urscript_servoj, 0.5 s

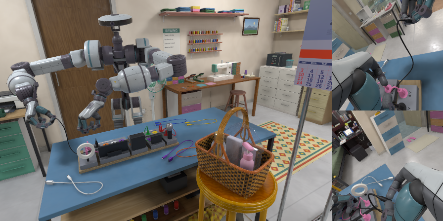R joints 35 82 -31 115 85 -30 67, 635 -353 194, 12 79 -60, 92 -32 -23, 0, tips 25 45 133, 27 69 135, 9 55 79. L joints 101 22 -99 104 50 -55 54, 664 -164 137, 4 0 -100, -75 66 -3, 9, tips 24 -37 134, 26 -79 136, 9 -54 92. Torso joints 518. Base. Camera 1617 83 576, -92 16 -35, 19 98 -4
servoj([0.6073, 1.4292, -0.5468, 1.9998, 1.4834, -0.5168, 1.1642]) # right
rq_move(255) # right
set_thumb([0.025, 0.045, 0.133]) # right
set_index([0.027, 0.069, 0.135]) # right
set_middle([0.009, 0.055, 0.079]) # right
servoj([1.7633, 0.3800, -1.7258, 1.8125, 0.8642, -0.9589, 0.9410]) # left
rq_move(236) # left
set_thumb([0.024, -0.037, 0.134]) # left
set_index([0.026, -0.079, 0.136]) # left
set_middle([0.009, -0.054, 0.092]) # left
set_torso([0.518])
set_base([0.000, 0.000, 0.0000])

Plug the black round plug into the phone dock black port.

servoj([0.6060, 1.4300, -0.5473, 1.9996, 1.4837, -0.5150, 1.1638]) # right
set_thumb([0.025, 0.050, 0.131]) # right
set_index([0.028, 0.062, 0.131]) # right
servoj([1.6901, 0.3308, -1.5309, 1.6689, 1.2019, -0.9224, 1.1062]) # left
set_thumb([0.024, -0.037, 0.133]) # left
set_middle([0.009, -0.054, 0.093]) # left
set_base([0.000, 0.000, -0.0003])
